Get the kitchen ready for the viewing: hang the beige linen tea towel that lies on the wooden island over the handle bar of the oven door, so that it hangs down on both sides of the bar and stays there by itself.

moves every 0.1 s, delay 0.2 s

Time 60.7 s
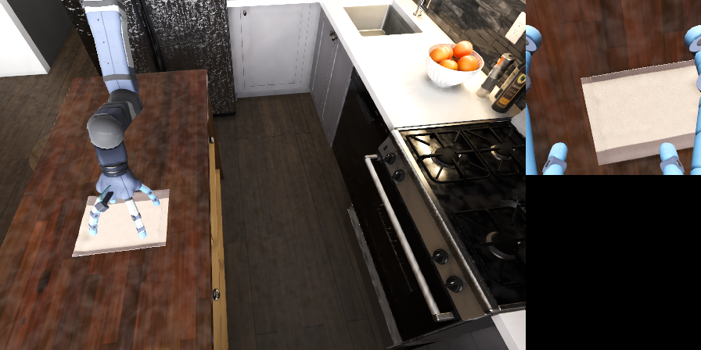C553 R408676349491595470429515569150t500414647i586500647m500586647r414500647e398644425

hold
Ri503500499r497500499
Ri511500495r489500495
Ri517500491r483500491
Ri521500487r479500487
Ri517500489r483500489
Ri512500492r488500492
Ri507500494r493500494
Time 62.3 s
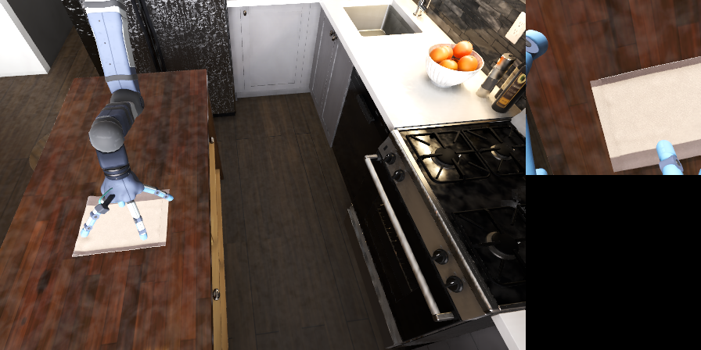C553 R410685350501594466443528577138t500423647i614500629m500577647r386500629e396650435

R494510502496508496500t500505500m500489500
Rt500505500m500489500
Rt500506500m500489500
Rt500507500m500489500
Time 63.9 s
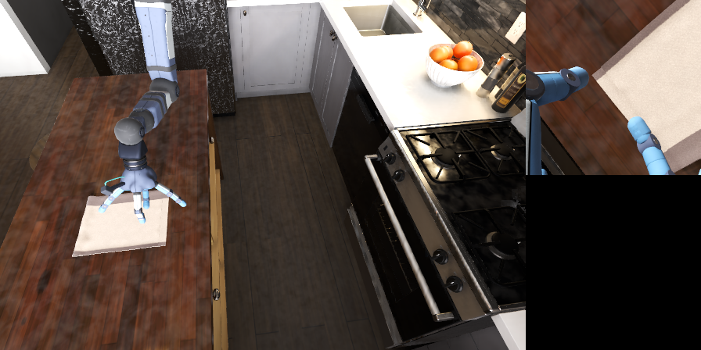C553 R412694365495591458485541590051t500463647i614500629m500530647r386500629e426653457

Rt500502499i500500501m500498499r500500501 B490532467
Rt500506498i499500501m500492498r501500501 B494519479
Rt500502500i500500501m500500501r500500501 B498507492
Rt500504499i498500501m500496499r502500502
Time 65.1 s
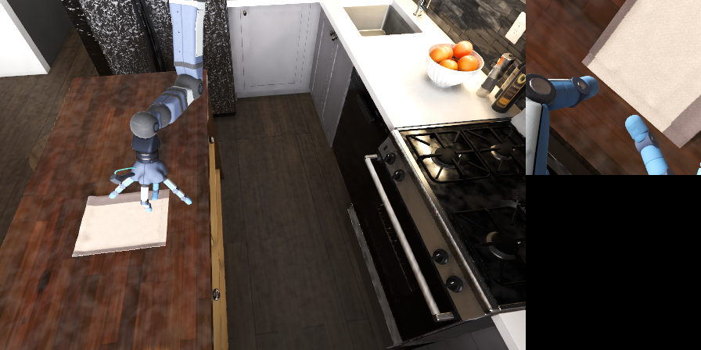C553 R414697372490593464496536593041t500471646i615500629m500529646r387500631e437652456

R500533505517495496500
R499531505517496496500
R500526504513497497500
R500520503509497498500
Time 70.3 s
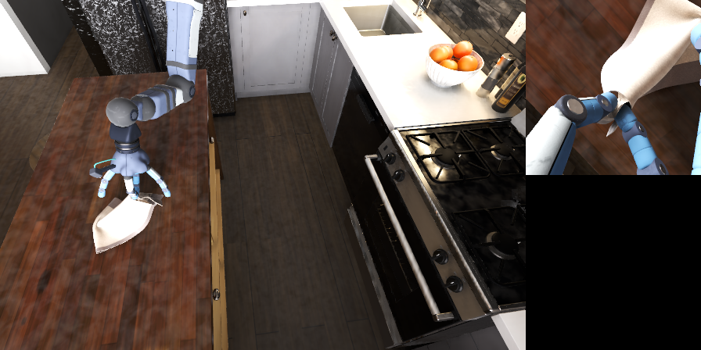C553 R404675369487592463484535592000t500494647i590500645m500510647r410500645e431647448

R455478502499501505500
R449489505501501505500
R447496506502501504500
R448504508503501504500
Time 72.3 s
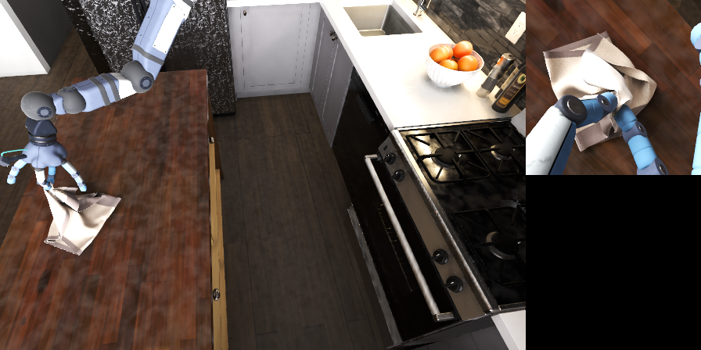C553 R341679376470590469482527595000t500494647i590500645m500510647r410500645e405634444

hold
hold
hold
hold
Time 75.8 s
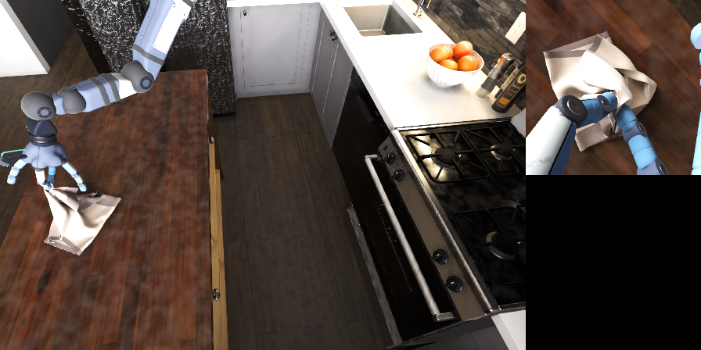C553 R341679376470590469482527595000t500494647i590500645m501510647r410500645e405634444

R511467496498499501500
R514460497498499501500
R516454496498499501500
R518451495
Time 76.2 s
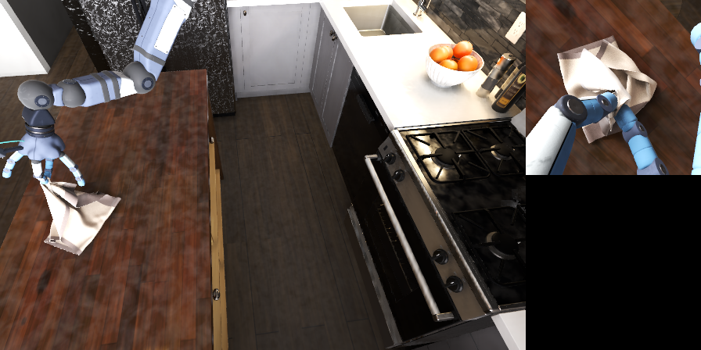C553 R346665375470589466480529594000t500494647i590500645m501510647r410500645e406634443

R519452490498498500500
R521455485498496500500
R524462476499495499500
R526469467500494499500
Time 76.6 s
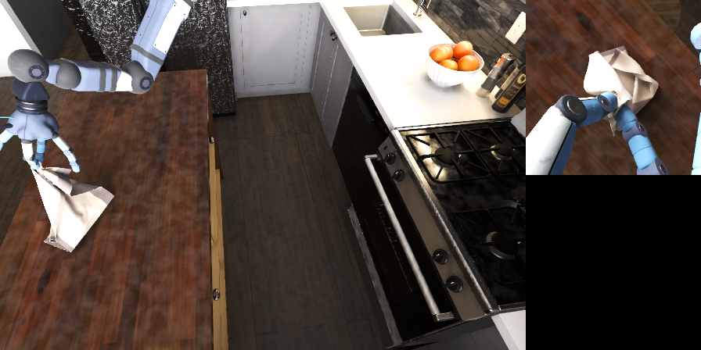C553 R353647372470588463478532592000t500494647i590500645m501510647r410500645e406632440

R527478461501492499500
R527484458501491499500
R529487458501491499500
R531488459501491500500
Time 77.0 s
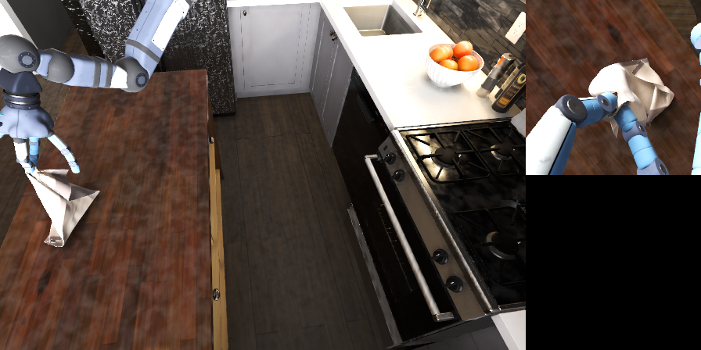C553 R367634355476588460467531589000t500494647i590500645m501510647r410500645e409619426

R535490462500491500500
R539493466499491500500
R543496471499491500500
R546498475499490500500
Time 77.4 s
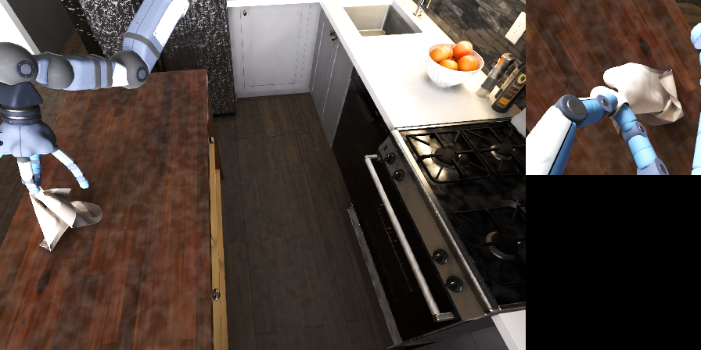C553 R382630338482589458455531584000t500494647i590500645m500510647r410500645e416610417

R547500477499490500500
R548500478499491500500
R549499480499491500500
R550500483499491500500
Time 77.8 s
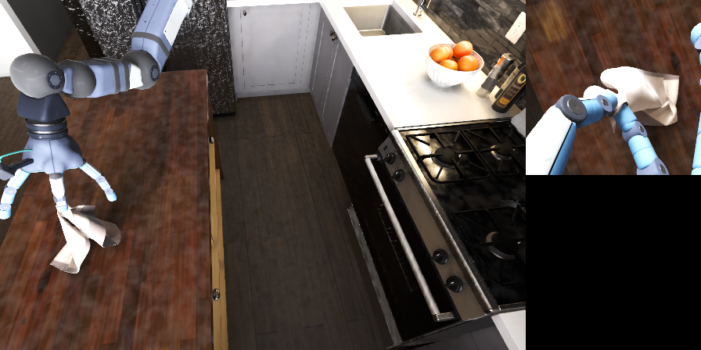C553 R403630327488588455444531577000t500494647i590500645m500510647r410500645e426607412

R550501486499491500500
R551500487499491500500
R552500488500491500500
R551500489499491500500
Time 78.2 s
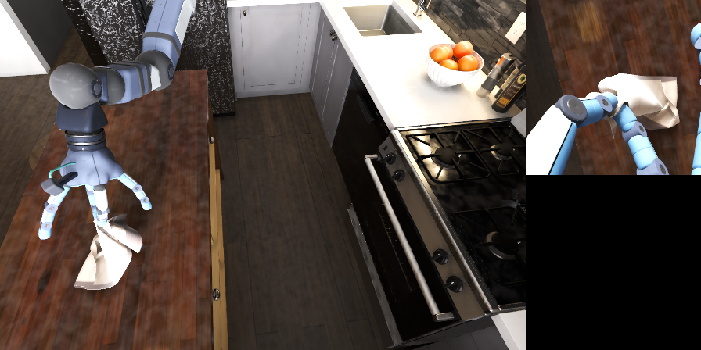C553 R426630321494588453434532568000t500494647i590500645m500510647r410500645e436606410

R547499491499491500500
R541500493500493500500
R530500494499495499500
R519500496499496499500
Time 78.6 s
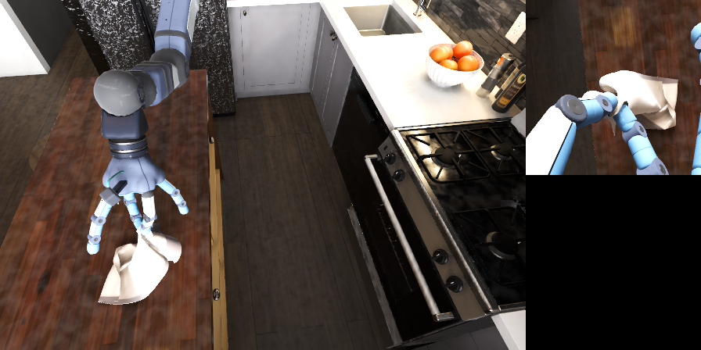C553 R446630317499588452426532559000t500494647i590500645m500510647r410500645e445603408

R510500498
R503499499
hold
hold
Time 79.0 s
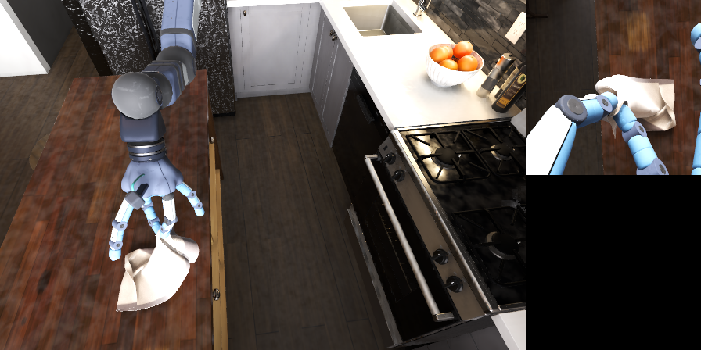C553 R452630316502587451424533556000t500494647i590500645m500510647r410500645e448602408

B500500502
B501503508
B501509517
B501515527
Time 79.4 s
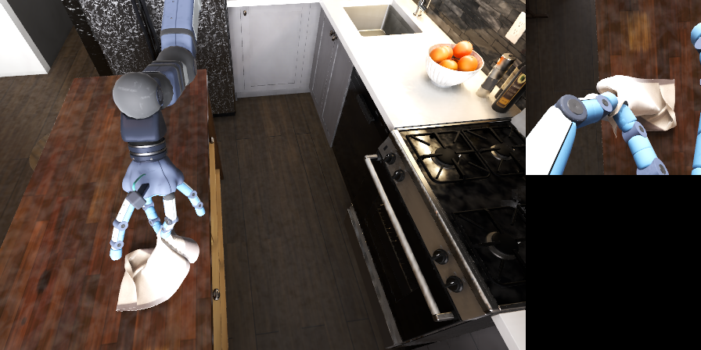C553 R453630316502587451423533555000t500494647i590500645m500510647r410500645e450602407

B501519537
B501523545
B501527552
B501531559
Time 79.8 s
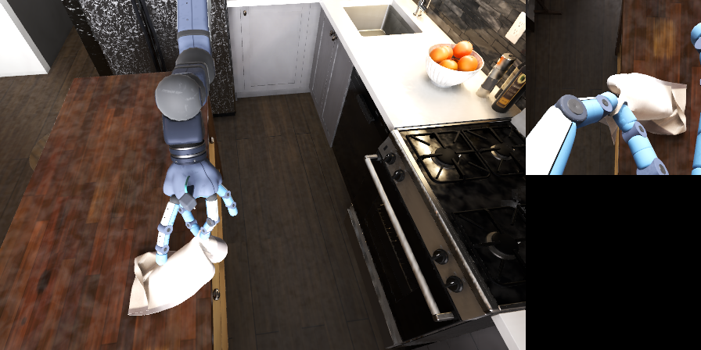C553 R479630315507587452418533547000t500494647i590500645m500510647r410500645e466602406

B501534566
B501536571
B501538575
B500539578
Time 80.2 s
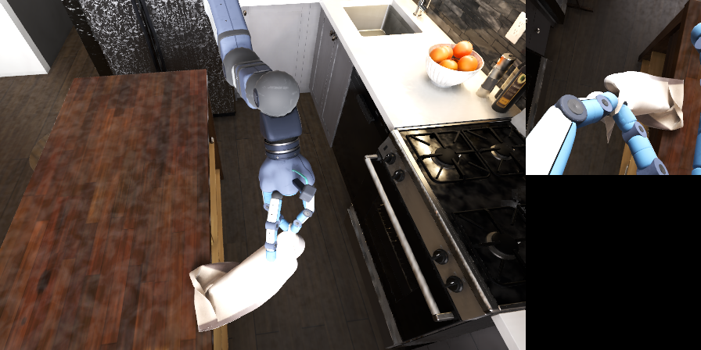C553 R527630321517587454410533530000t500494647i590500645m500510647r410500645e496602408

B500541579
B500541580
B501540579
B501539577
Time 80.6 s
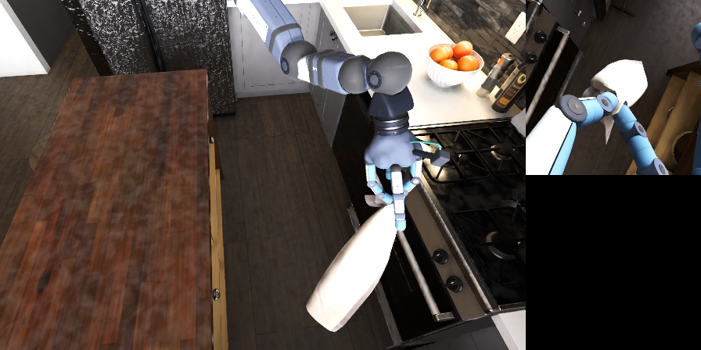C553 R582630342527587459406533507000t500494647i590500645m499510647r410500645e531602418

B501538574
B501536570
B501533565
B501530559
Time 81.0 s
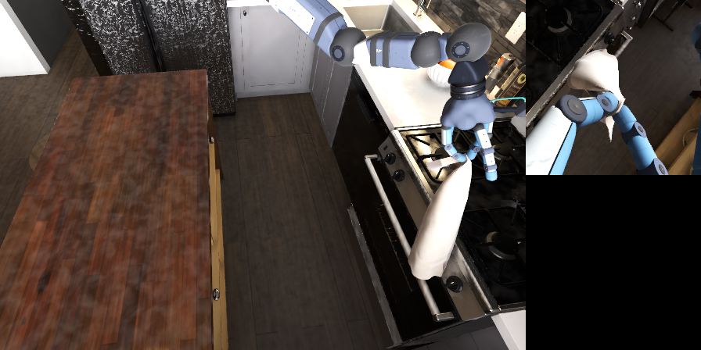C553 R628630372536587467407533486000t500494647i590500645m499510647r410500645e561602435

B501527551
B501522543
B501518535
B501513526
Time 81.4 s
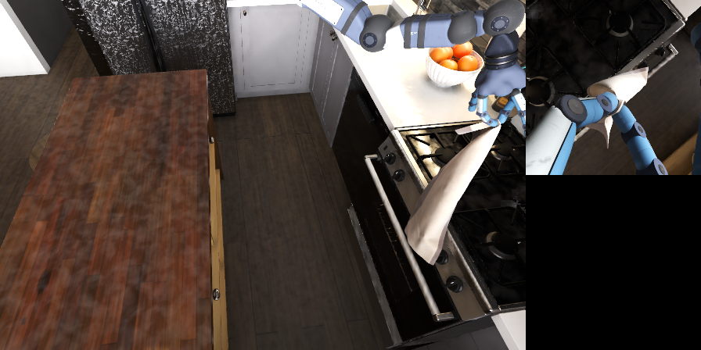C553 R656630400541587473410533471000t500494647i590500645m499510647r410500645e579602451

B500508517
B500503507
hold
hold
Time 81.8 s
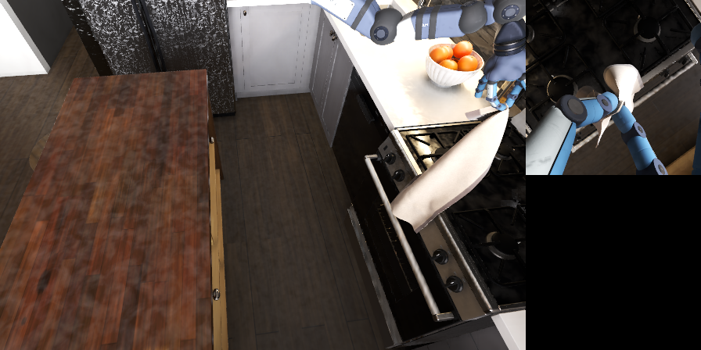C553 R664630411542587475412533466000t500494647i590500645m499510647r410500645e585602457

hold
hold
hold
hold
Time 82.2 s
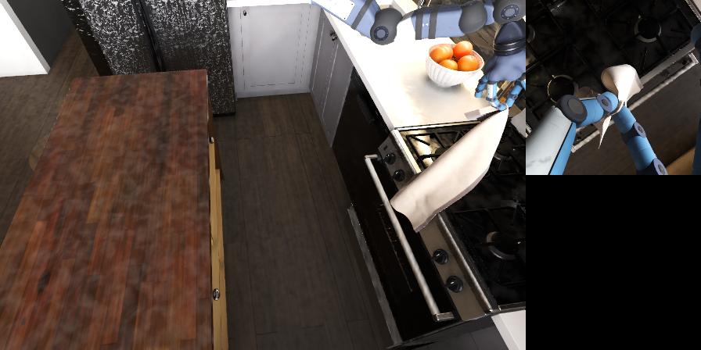C553 R664630410542587475412533466000t500494647i590500645m499510647r410500645e585602457

hold
hold
hold
hold
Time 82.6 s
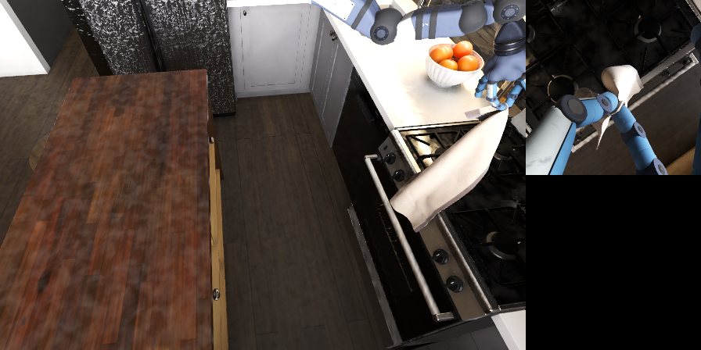C553 R664630410542587475412533466000t500494647i590500645m499510647r410500645e585602457

hold
hold
hold
hold
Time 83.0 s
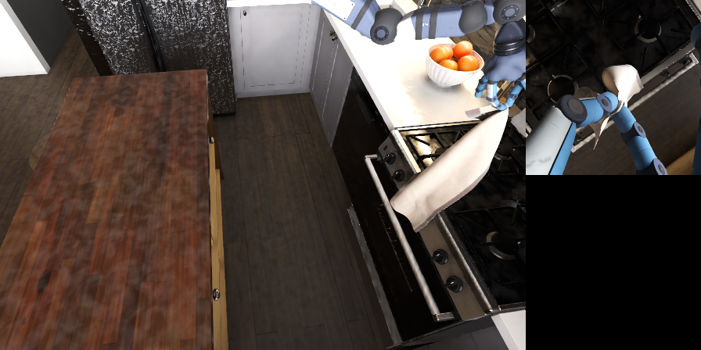C553 R664630410542587475412533466000t500494647i590500645m499510647r410500645e585602457

hold
hold
hold
hold
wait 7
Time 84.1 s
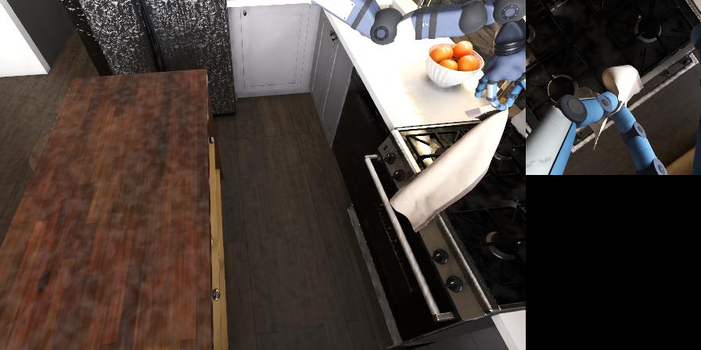C553 R664630410542587475412533466000t500494647i590500645m498510647r410500645e585602457

hold
hold
hold
hold
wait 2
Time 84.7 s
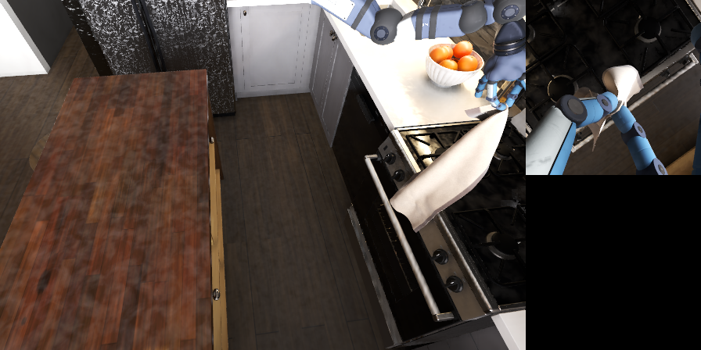C553 R664630410542587475412533466000t500494647i590500645m498510647r410500645e585602457

hold
hold
hold
hold
hold
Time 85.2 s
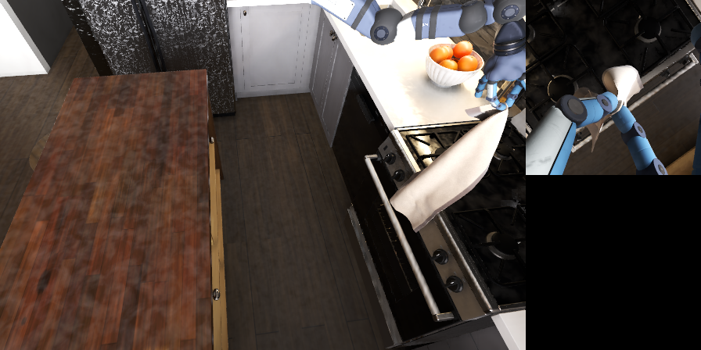C553 R664630410542587475412533466000t500494647i590500645m498510647r410500645e585602457

hold
hold
hold
hold
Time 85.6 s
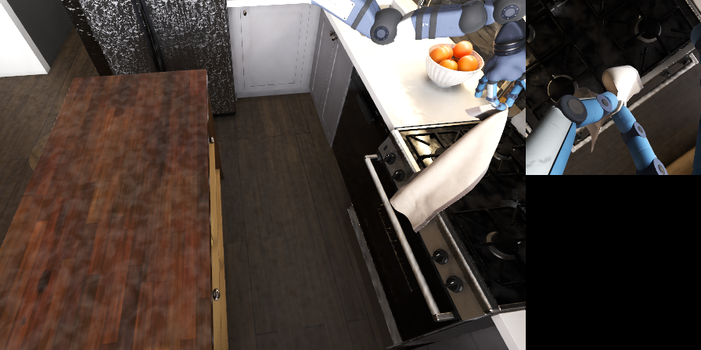C553 R664630410542587475412533466000t500494647i590500645m498510647r410500645e585602457

R500501500
R500504500e500504500
R500508500e500508500
R500512500e500512500
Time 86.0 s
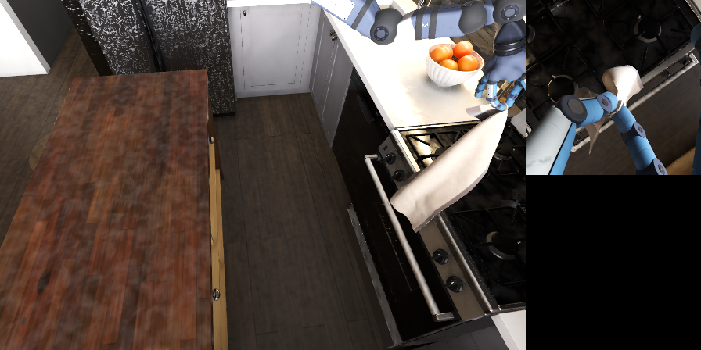C553 R664630410542587475412533466000t500494647i590500645m498510647r410500645e585602457

R500516500e500516500
R500520500e500520500
R500523500e500523500
R500526500e499525500
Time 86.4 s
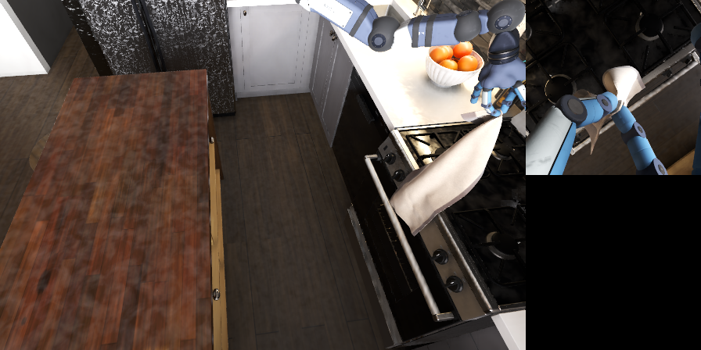C553 R664638410542587475412533466000t500494647i590500645m498510647r410500645e585610457

R500525500e499524500
R500522500e500522500
R500521500e500522500
R500521500e500522500
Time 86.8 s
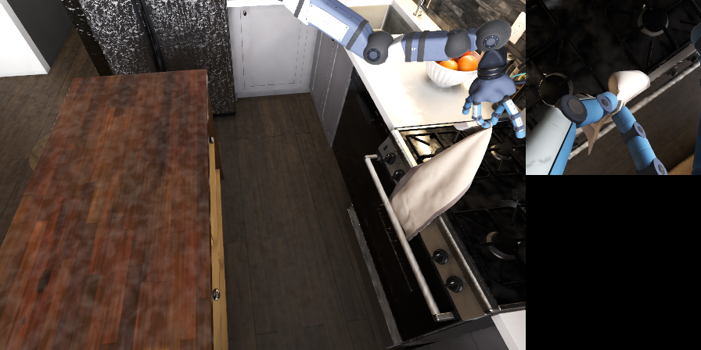C553 R664649410542587475412533466000t500494647i590500645m498510647r410500645e584620457

R500522500e500522500
R500522500e500521500
R500520500e500520500
R500520500e500520500
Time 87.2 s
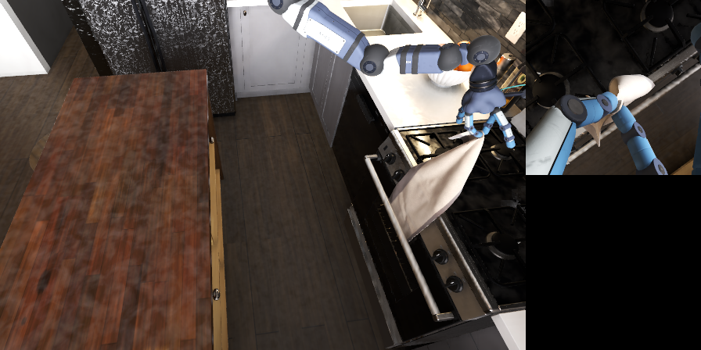C553 R664659410542587475412533466000t500494647i590500645m498510647r410500645e584630457

R500520500e500520500
R500519500e500520500
R500520500e500521500
R500521500e500521500
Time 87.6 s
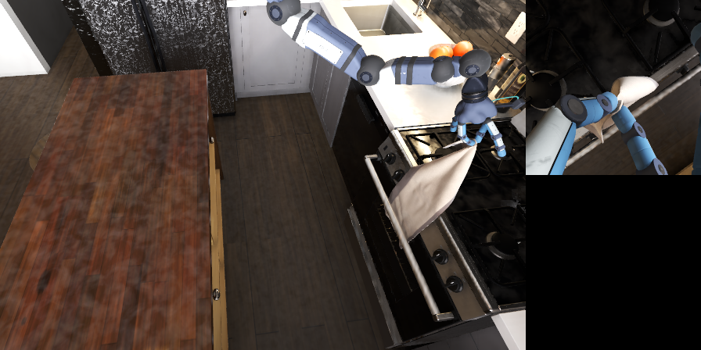C553 R664667410542587475412533466000t500494647i590500645m498510647r410500645e584639457

R500520500e500520500
R500520500e500520500
R500520500e500520500
R500520500e500520500
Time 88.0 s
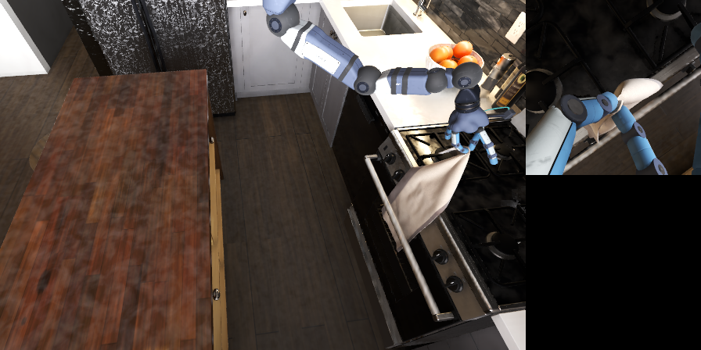C553 R664676410542587475412533466000t500494647i590500645m498510647r410500645e584648457

R500519500e500520500
R500519500e500520500
R500519500e500520500
R500520500e500520500
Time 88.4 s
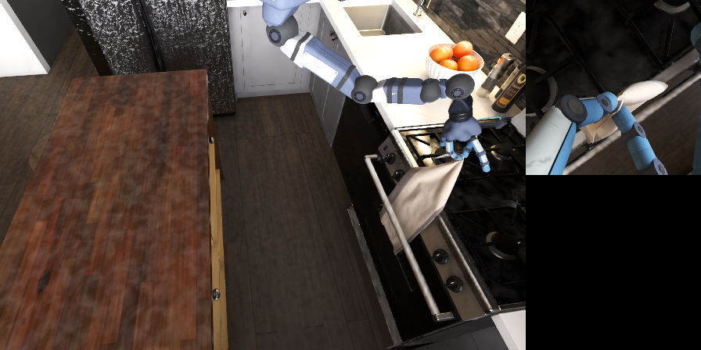C553 R664685410542587475412533466000t500494647i590500645m498510647r410500645e584657457

R500520500e500520500
R500519500e500520500
R500517500e501518500
R500512500e501515499
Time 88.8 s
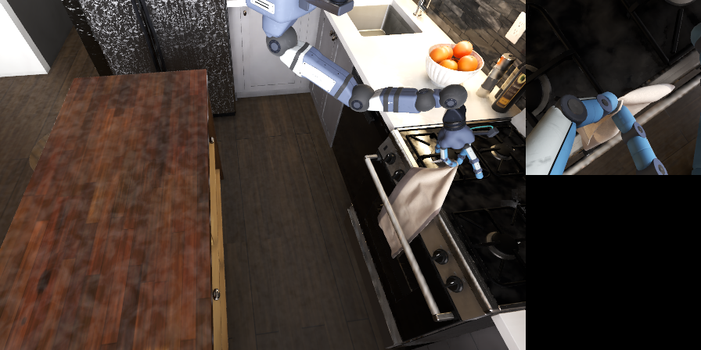C553 R664694410542587475412533466000t500494647i590500645m499510647r410500645e584665457

R500508500e501510500
R500504500
hold
hold
